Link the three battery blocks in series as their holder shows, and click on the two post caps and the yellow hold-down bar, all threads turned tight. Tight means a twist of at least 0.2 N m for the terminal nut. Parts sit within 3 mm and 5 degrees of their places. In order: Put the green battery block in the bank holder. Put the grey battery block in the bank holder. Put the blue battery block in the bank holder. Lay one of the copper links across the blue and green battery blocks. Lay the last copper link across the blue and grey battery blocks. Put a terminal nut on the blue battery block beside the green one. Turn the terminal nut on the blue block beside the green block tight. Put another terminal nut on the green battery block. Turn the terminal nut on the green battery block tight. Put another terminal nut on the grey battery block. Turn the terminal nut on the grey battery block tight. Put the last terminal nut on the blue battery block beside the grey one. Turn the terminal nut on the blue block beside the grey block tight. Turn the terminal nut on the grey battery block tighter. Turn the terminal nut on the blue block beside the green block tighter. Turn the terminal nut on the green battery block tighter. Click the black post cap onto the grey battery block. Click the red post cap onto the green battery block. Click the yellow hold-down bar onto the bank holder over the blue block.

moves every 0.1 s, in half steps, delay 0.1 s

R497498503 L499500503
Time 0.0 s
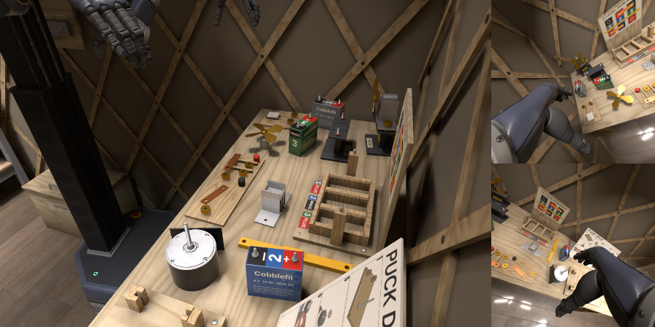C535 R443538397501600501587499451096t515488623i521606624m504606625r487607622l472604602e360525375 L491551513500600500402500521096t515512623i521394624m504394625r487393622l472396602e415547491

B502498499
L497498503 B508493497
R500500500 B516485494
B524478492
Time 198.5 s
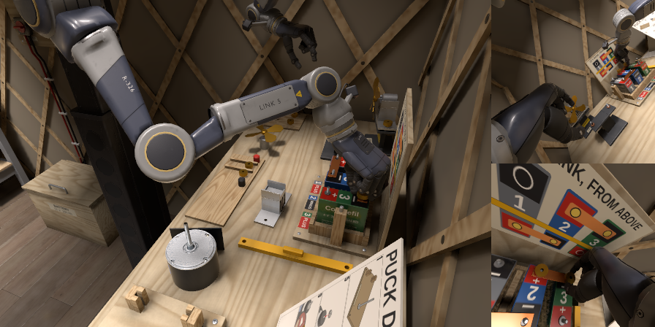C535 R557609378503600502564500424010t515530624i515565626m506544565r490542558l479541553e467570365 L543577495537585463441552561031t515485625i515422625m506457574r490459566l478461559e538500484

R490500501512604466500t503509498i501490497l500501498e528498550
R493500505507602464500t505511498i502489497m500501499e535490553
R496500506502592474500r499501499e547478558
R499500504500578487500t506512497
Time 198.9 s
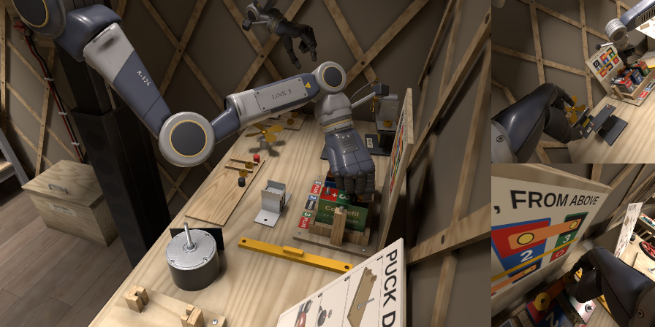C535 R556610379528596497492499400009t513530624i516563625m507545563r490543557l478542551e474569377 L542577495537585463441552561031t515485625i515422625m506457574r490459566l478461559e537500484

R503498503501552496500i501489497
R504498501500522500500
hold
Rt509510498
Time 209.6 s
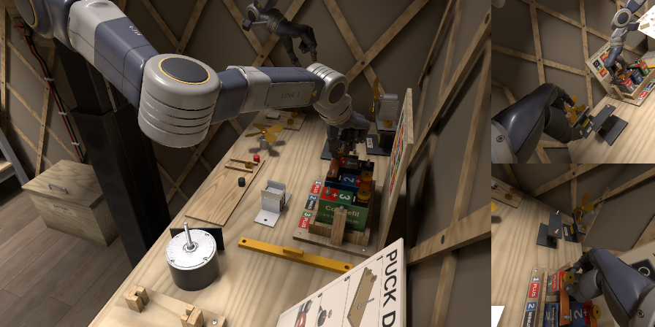C535 R553608415502600502572498569010t515530624i515564625m507545562r489543556l478542551e477540345 L543577495537585463441552561031t515485625i515422625m506457574r490459566l478461559e537500484

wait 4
R498498501
R498496501
hold
hold
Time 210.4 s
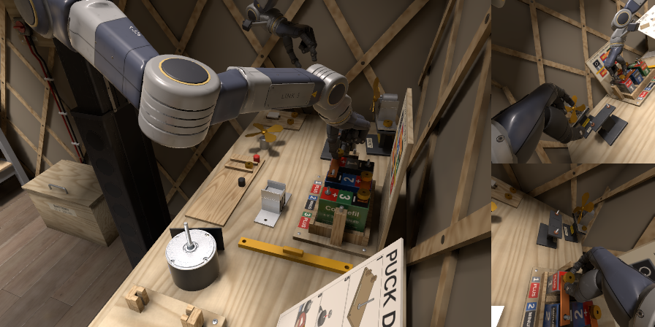C535 R553607415502600502572497569010t515530624i515564625m507545562r489543556l478542551e477540345 L543577495537585463441552561031t515485625i515422625m506457574r490459566l478461559e537500484

hold
R497502499
R497506499500502500500
R498504501500508500500t500510497
R496500501500516500500
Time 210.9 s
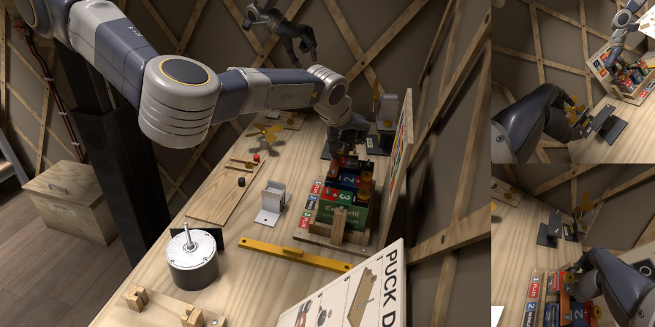C535 R553608415502600502574498568010t515530624i515564625m507545562r489543556l478542551e477540345 L543577495537585463441552561031t515485625i515422625m506457574r490459566l478461559e537500484

R496500499500534500500e492518503
R496500499500554500500e480550509
R496500499500568500500e484560522
R496498499497578499500t502513497i502488496
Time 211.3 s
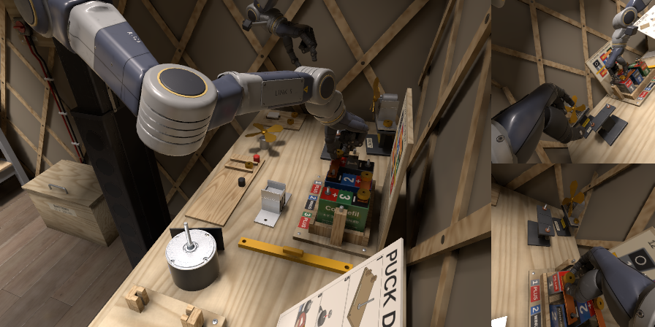C535 R553608415502600502591498542010t514530624i515564625m507545562r489543556l478542551e474548347 L543577495537585463441552561031t515485625i515422625m506457574r490459566l478461559e538500484

R496498501497586499500t503515496i503485495
R498498501499594498500t503517495i503483494e525534566
R496498501500598500500t504520494i503481494
R496498501498600501500t505523493i503480493e542510591
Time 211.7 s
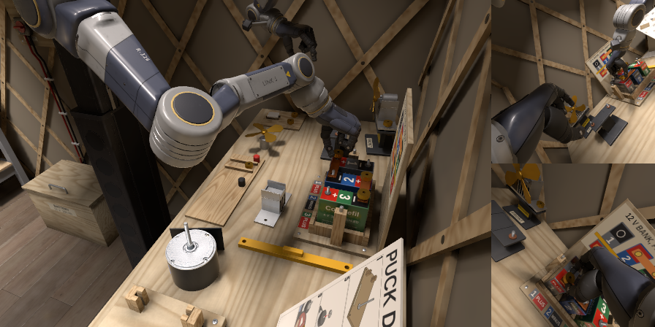C535 R553608415502600500597498476009t513530624i516563625m507545562r489543556l478542551e479556360 L543577495537585463441552561031t515485625i515422625m506457574r490459566l478461559e537500484

R497498503498600501500
R497500503498600501500t505523492e546484603
R499498503498600501500
R499498503498598501500e535468608
